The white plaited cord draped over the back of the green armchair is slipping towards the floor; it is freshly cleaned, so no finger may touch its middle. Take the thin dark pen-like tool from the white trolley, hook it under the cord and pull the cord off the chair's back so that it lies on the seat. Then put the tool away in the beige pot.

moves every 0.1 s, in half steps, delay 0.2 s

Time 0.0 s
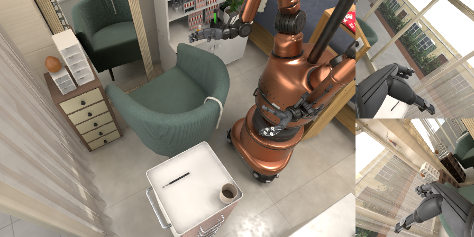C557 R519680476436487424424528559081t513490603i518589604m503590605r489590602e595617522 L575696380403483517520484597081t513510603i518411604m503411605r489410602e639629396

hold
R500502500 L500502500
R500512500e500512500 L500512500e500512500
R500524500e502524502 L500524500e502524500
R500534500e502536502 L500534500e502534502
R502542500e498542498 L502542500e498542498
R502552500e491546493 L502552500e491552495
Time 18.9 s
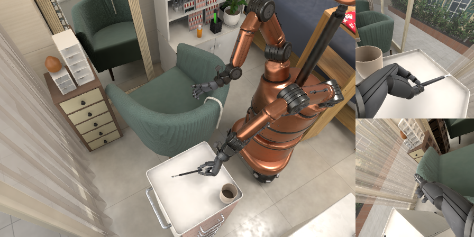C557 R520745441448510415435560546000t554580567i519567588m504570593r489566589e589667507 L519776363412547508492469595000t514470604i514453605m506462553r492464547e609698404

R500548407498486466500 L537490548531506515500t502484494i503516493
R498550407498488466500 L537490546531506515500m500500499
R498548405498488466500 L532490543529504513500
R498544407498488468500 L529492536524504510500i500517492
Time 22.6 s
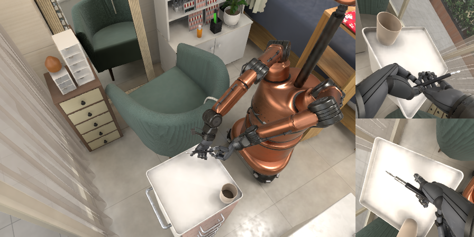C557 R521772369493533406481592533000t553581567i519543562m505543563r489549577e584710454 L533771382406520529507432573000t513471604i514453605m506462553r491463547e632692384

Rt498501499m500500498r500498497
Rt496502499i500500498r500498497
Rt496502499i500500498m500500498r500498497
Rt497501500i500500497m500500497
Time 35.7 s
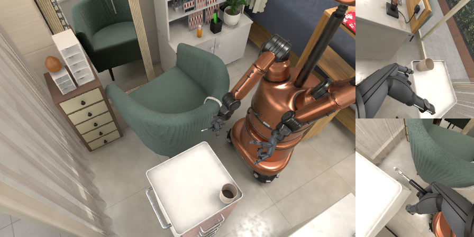C557 R546785414497570428458564564000t512530605i519538544m504537542r490536544e604682460 L580750369403521486476432569061t513511603i513411604m505464562r492466556e666666397

R572518577536492498500 L562448449500476500500
R574518574534492498500 L562448447500474500500
R570520575534492498500 L560448447500474500500
R566522576534492498500 L558450449498476500500
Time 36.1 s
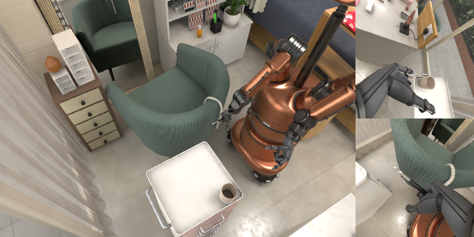C557 R560789429502584446455549575000t512530605i519538544m504537542r490536544e616680457 L592741358407521471465432564061t513511603i513411604m505464562r492466556e675662405

R560522577532494498500e554514484 L553456454498478500500
R552522576530496499500e546516486 L544462462500482500500
R544524578530496499500e542522483 L533470470500486500500
R538524579528496499500 L523478478500490500500
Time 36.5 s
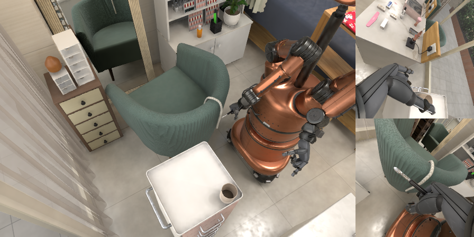C557 R573794447505594467451531582000t512530605i519538544m504537542r490536544e629682454 L604731347413520455455432557061t513511603i513411604m505464562r492466556e684659413

R534524577527496501500 L512488488500494500500
R531524576527496501500
R528522568524496500500
R524520559520498499500 L500500500
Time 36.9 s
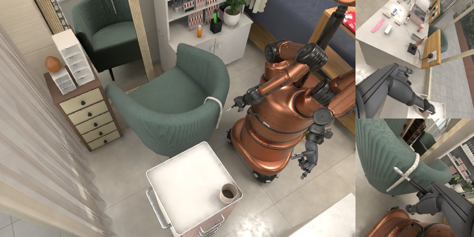C557 R582800466505599490448511585000t512530605i519538544m504537542r490536544e639689449 L609727343416520450451432554061t513511603i513411604m505464562r492466556e687659416

R520516545516498499500
R514510532510498500500
R507504517506500501500
hold
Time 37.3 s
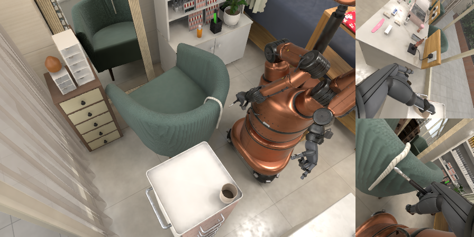C557 R586804476506600501447502585000t512530605i519538544m504537542r490536544e641694446 L609727343416520450451432554061t513511603i513411604m505464562r492466556e687659416

R500500502
hold
R500500500
hold
R499510504
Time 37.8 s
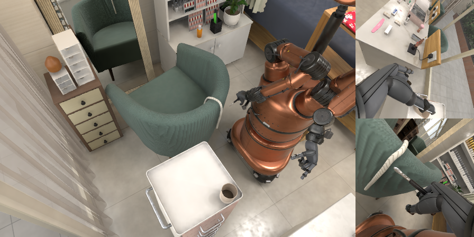C557 R587804478505600503447500585000t512530605i519538544m504537542r490536544e642695445 L609727343416520450451432554061t513511603i513411604m505464562r492466556e687659416

R497522509
R495538515500498498500
R494552521498498498500
R492564526
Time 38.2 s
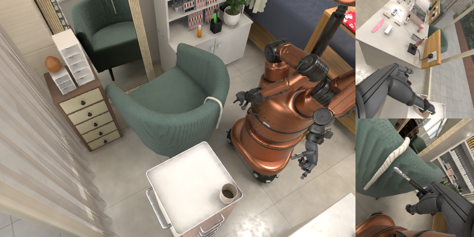C557 R586807479506600503447500585000t512530605i519538544m504537542r490536544e641697444 L609727343416520450451432554061t513511603i513411604m505464562r492466556e687659416

R490570526498498500500
R490572524
R492570522
R493568517500498500500
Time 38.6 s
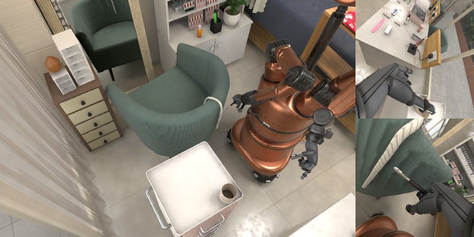C557 R584824485506600502446502584000t512530605i519538544m504537542r490536544e627712437 L609727343416520450451432554061t513511603i513411604m505464562r492466556e687659416

R492566514
R492564510
R491564508500498500500
R491558508
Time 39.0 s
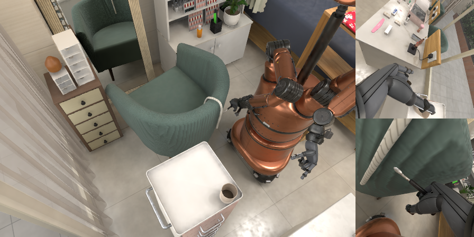C557 R583836488506600502445502584000t512530605i519538544m504537542r490536544e622723435 L609727343416520450451432554061t513511603i513411604m505464562r492466556e687659416

R493552507
R495542505
R497530505
R498516502
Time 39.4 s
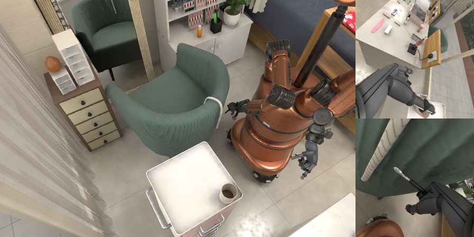C557 R581850489506600502445502583000t512530605i519538544m504537542r490536544e617739435 L609727343416520450451432554061t513511603i513411604m505464562r492466556e687659416

hold
R500500502500498500500
hold
hold
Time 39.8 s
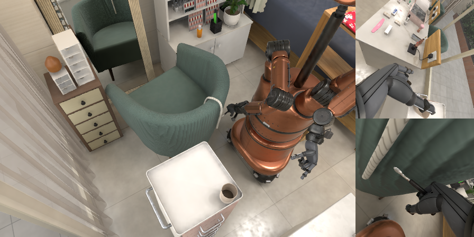C557 R581852489506600502445502583000t512530605i519538544m504537542r490536544e617741435 L609727343416520450451432554061t513511603i513411604m505464562r492466556e687659416

R493500497
R485502495502502502500
R481504493505502505500
R478506492505500505500
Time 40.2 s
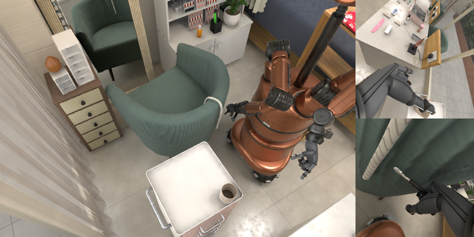C557 R579852489506600503444501583000t512530605i519538544m504537542r490536544e617741435 L609727343416520450451432554061t513511603i513411604m505464562r492466556e687659416

R478506490505498505500
R479504485505498503500
R483502485505498503500
R487502484
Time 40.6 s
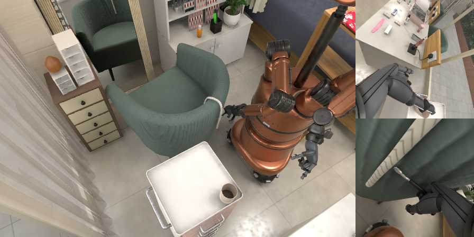C557 R575853487503600507444496583000t512530605i519538544m504537542r490536544e621745435 L609727343416520450451432554061t513511603i513411604m505464562r492466556e687659416

R489502486500498502500
R490502492
R495502495
hold
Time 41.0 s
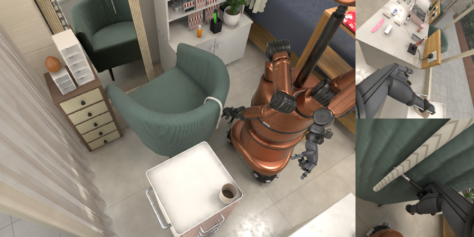C557 R572854484501600508443494582000t512530605i519538544m504537542r490536544e623747434 L609727343416520450451432554061t513511603i513411604m505464562r492466556e687659416

hold
hold
Re494498501
R500500502e488492500
Re484492501
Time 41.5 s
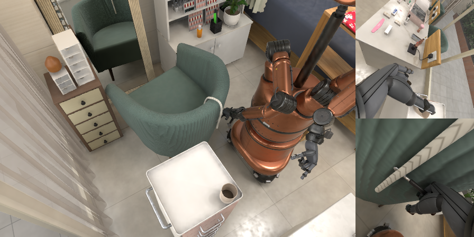C557 R572854484501600508443494582000t512530605i519538544m504537542r490536544e623747435 L609727343416520450451432554061t513511603i513411604m505464562r492466556e687659416

Re486492500
R498498500e486490500
Re486490500
R498498500502500500500e488490500
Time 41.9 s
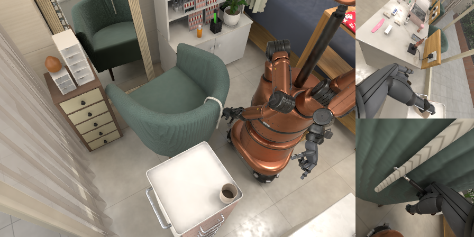C557 R572854484501600508443494582000t512530605i519538544m504537542r490536544e621746435 L609727343416520450451432554061t513511603i513411604m505464562r492466556e686659416

Re486490500
R498498500500500500500e482494503
Re484494503
R496498499500500502500e490496502
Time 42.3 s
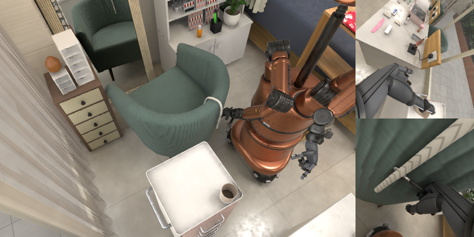C557 R572854484501600509443494582000t512530605i519538544m504537542r490536544e617744435 L609727343416520450451432554061t513511603i513411604m505464562r492466556e687659416

R491496493501500506500e502500500
R485492486501500508500e508500499
R480490479502500512500e514500498
R480486479504500513500
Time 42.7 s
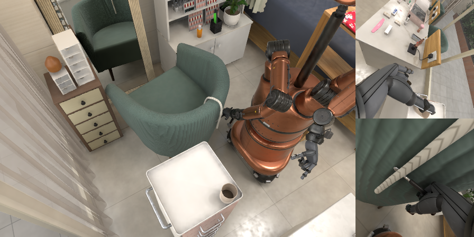C557 R571854483498600509444491582000t512530605i519538544m504537542r490536544e618744435 L609727343416520450451432554061t513511603i513411604m505464562r492466556e687659416

R482480481502500514500
R488472488500500514500
R495462493500500514500
R497454496500498514500
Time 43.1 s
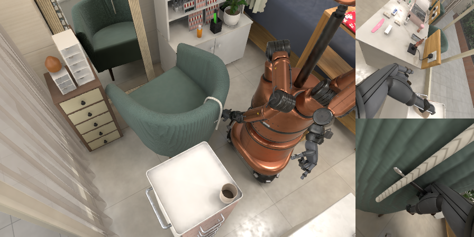C557 R567850479488599511445484582000t512530605i519538545m504537542r490536544e623743434 L609727343416520450451432554061t513511603i513411604m505464562r492466556e687659416

R499452496498498514500
R499452496498500513500
R500450498496500511500
R502450498495500509500
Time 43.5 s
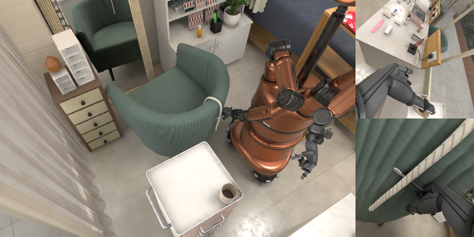C557 R566841478477597510446479581000t512530605i519538545m504537542r490536544e632739433 L609727343416520450451432554061t513511603i513411604m505464562r492466556e687659416

R503450495495500509500
R503452495495500507500
R501454496495500507500e519460503
R501458496495500507500e513462504
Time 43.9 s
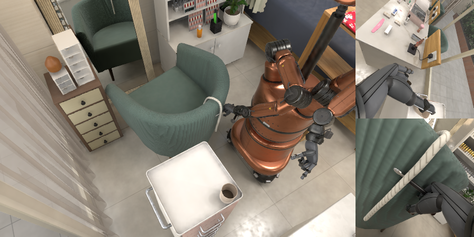C557 R566830477471595507448478582000t512530605i519538545m504537542r490536544e638732434 L609727343416520450451432554061t513511603i513411604m505464562r492466556e687659416

R503460495495500507500
R503466495497500505500
R501476496499500504500
R500486498498500502500
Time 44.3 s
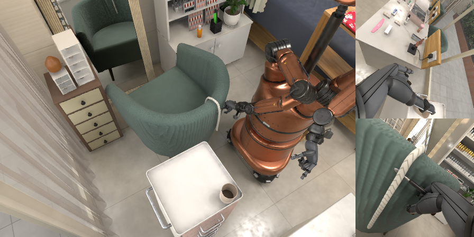C557 R566821476466594504449479583000t512530605i519538545m504537542r490536544e642725435 L609727343416520450451432554061t513511603i513411604m505464562r492466556e687659416

hold
hold
hold
hold
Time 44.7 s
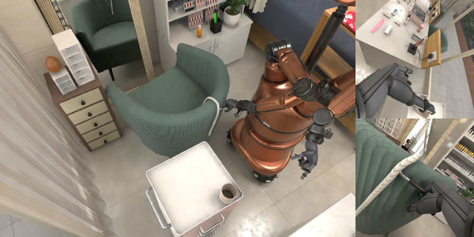C557 R566819476465594503449479583000t512530605i519538545m504537542r490536543e642723435 L609727343416520450451432554061t513511603i513411604m505464562r492466556e687659416

hold
R500500498
hold
hold
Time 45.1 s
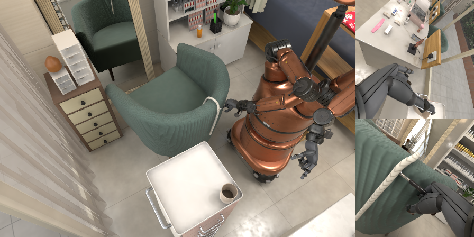C557 R566819476465594503449479583000t512530605i519538545m504537542r490536543e642723435 L609727343416520450451432554061t513511603i513411604m505464562r492466556e687659416

hold
hold
hold
hold
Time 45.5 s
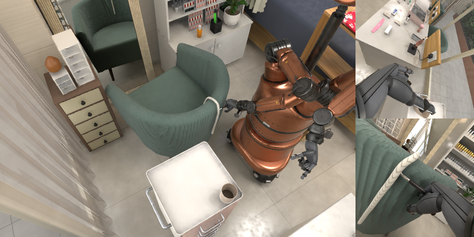C557 R566819476465594503449479583000t512530605i519538545m504537542r490536543e642723435 L609727343416520450451432554061t513511603i513411604m505464562r492466556e687659416

hold
hold
hold
hold
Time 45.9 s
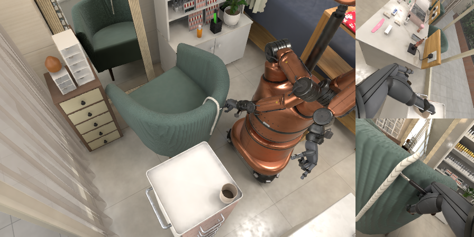C557 R566819475465594503449479583000t512530605i519538545m504537542r490536543e642723435 L609727343416520450451432554061t513511603i513411604m505464562r492466556e687659416

hold
hold
hold
hold
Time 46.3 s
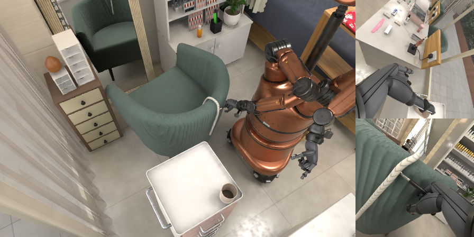C557 R566819476465594503449479583000t512530605i519538545m504537542r490536543e642723435 L609727343416520450451432554061t513511603i513411604m505464562r492466556e687659416

hold
hold
hold
hold
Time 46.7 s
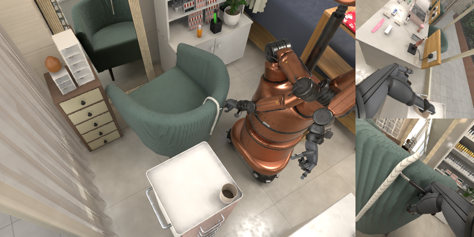C557 R566819476465594503449479583000t512530605i519538545m504537542r490536543e642723435 L609727343416520450451432554061t513511603i513411604m505464562r492466556e687659416

hold
hold
hold
hold
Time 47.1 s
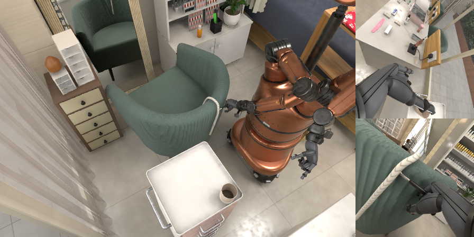C557 R566819476465594503449479583000t512530605i519538545m504537542r490536543e642723435 L609727343416520450451432554061t513511603i513411604m505464562r492466556e687659416

hold
hold
hold
R500506500502500498500
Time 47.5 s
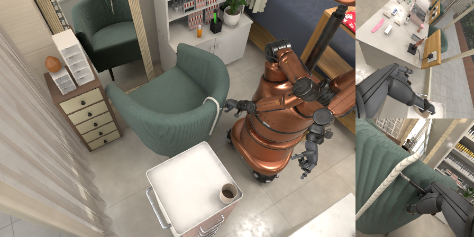C557 R566819476465594503449479583000t512530605i519538545m504537542r490536543e642723435 L609727343416520450451432554061t513511603i513411604m505464562r492466556e687659416

R500514500503500495500
R500520498505500493500
R498526498505500491500e483514495
R497530496505500491500e481520495
R495534497505500491500e479522496
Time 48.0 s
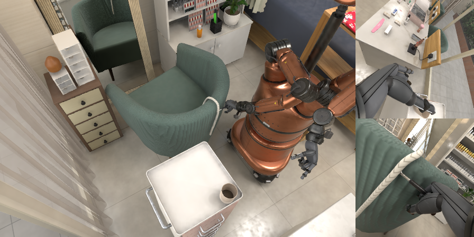C557 R566821475468595505449479583000t512530605i519538545m504537542r490536543e640724435 L609727343416520450451432554061t513511603i513411604m505464562r492466556e687659416

R495536497502500489500e475522496
R495538497502500489500
R493536495503500491500
R493536495503502491500
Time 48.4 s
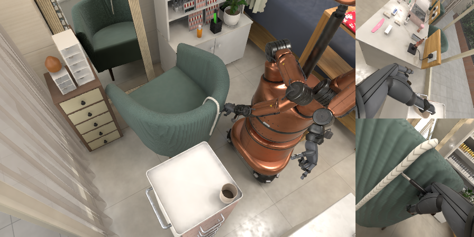C557 R566830475476597507447481583000t512530605i519538545m504537542r490536544e634730434 L609727343416520450451432554061t513511603i513411604m505464562r492466556e686658416

R495528495501502494500
R497520496501502496500
R498510498
hold
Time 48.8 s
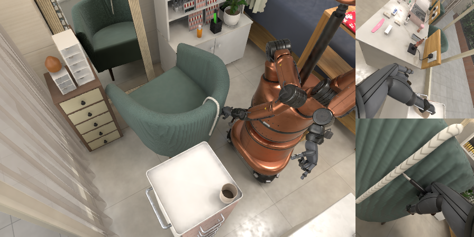C557 R565837474481598509447482583000t512530605i519538545m504537542r490536544e628733433 L609727343416520450451432554061t513511603i513411604m505464562r492466556e686658416

hold
hold
hold
Re488494502
Re480486501
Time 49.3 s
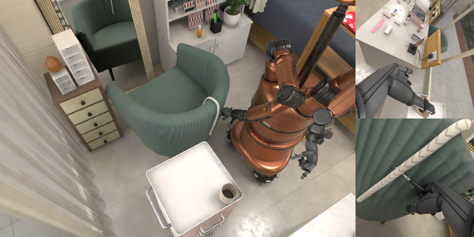C557 R564838473481598509447482583000t512530605i519538545m504537542r490536544e627734433 L609727343416520450451432554061t513511603i513411604m505464562r492466556e686658416

Re478486502
R502500500500496500500
R505502495498486500500
R509498492496480501500
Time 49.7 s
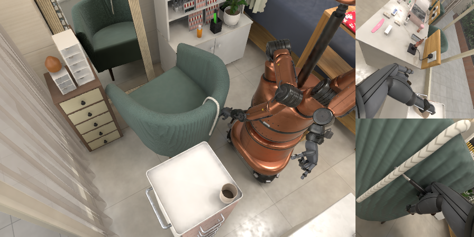C557 R564837473482598509447482583000t512530605i519538545m504537542r490536544e624732434 L609727343416520450451432554061t513511603i513411604m505464562r492466556e686658416

R508494490496478501500
R502494489496482503500
R494494489497490505500
R486492490497496507500
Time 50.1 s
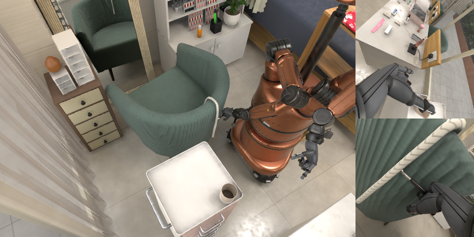C557 R566837472480598504436484575000t512530605i519538545m504537542r490536544e633734433 L609727343416520450451432554061t513511603i513411604m505464562r492466556e686658416

R483490493497498507500
R484490493499500506500
R487492494499500506500
R489494496
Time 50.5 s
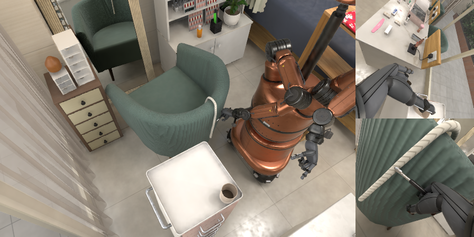C557 R562835470475597502435482574000t512530605i519538545m504537542r490536544e637736434 L609727343416520450451432554061t513511603i513411604m505464562r492466556e686658416

hold
hold
hold
hold
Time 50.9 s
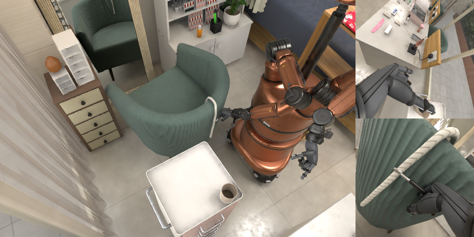C557 R561835469474596501435481574000t512530605i519538545m504537542r490536544e637737434 L609727343416520450451432554061t513511603i513411604m505464562r492466556e686658416

hold
hold
R500498502
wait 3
R506504501498504498500
R514510502497508494500
R522514500498510488500
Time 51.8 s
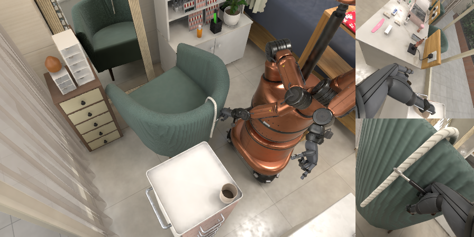C557 R561834469474596501435481574000t512530605i519538545m504537542r490536544e637737434 L609727343416520450451432554061t513511603i513411604m505464562r492466556e686658416

R526518499498512486500
R523528502498514488500
R515536504499514494500e474516501
R505544503502514500500e486538500
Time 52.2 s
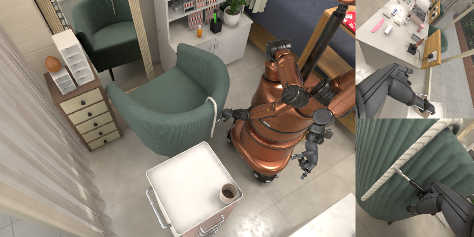C557 R566838469481598501440488579000t512530605i519538545m504537542r490536544e630733433 L609727343416520450451432554061t513511603i513411604m505464562r492466556e686658416

R497550505505514505500e490554502
R488550502505514507500e495564505
R482546501506514509500e491558506
R477540498506512511500
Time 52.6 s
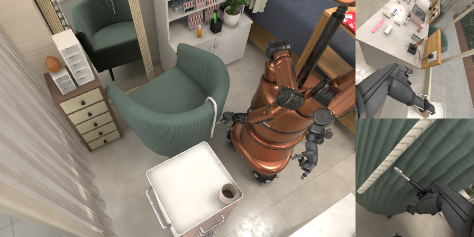C557 R567848470481598505449486585000t512530605i519538545m504537542r490536544e627743434 L609727343416520450451432554061t513511603i513411604m505464562r492466556e686659416

R475534496506512511500
R476520488505512507500
R477512482503510506500
R474504478503506504500
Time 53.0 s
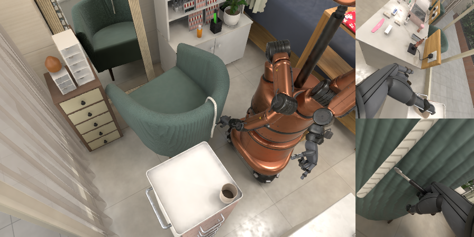C557 R561856470474596512459478588000t512530605i519538545m504537542r490536544e623753435 L609727343416520450451432554061t513511603i513411604m505464562r492466556e687659416

R472502479503502504500
R472500479
R472500480
R477498486500498502500
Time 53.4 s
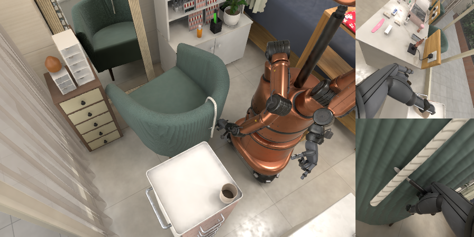C557 R556857465472595515463475590000t512530605i519538545m504537542r490536544e619755437 L609727343416520450451432554061t513511603i513411604m505464562r492466556e687659416

R484498491
R491500495
R495500497
hold
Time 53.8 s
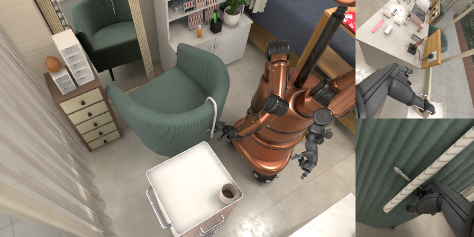C557 R552857462471595515462475589000t512530605i519538545m504537542r490536544e617756437 L609727343416520450451432554061t513511603i513411604m505464562r492466556e687659416

hold
R502488500
R504476501
R504466501500498500500
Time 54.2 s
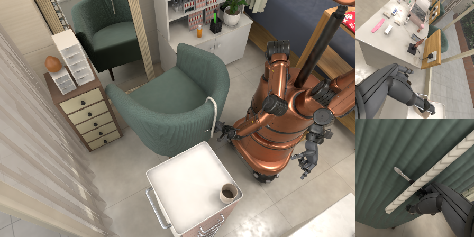C557 R551857462471595515462475589000t512530605i519538545m504537542r490536544e616756437 L609727343416520450451432554061t513511603i513411604m505464562r492466556e687659416

R505458503500498502500
R505454503
R505454503498498502500
R505454503498498502500
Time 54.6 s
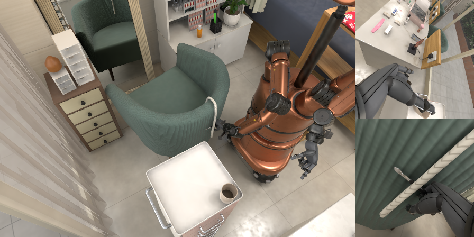C557 R552851462471594514461474589000t512530605i519538545m504537542r490536544e619750436 L609727343416520450451432554061t513511603i513411604m505464562r492466556e687659416

R505454503498498502500
R505456503499498504500
R504458501499498504500
R507458503499498504500
